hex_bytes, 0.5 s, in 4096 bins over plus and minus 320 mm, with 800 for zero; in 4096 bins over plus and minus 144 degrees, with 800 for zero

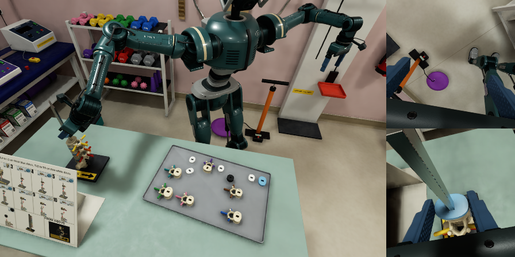R -478 596 577, -70 71 13, 18 0 98, 47. L 732 527 1015, 0 100 -1, -87 0 -49, 110. Base. Camera 840, 2 70 71, 100 -2 0

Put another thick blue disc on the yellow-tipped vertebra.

76D7FE88B8008008009D9800800800800800800000800800800
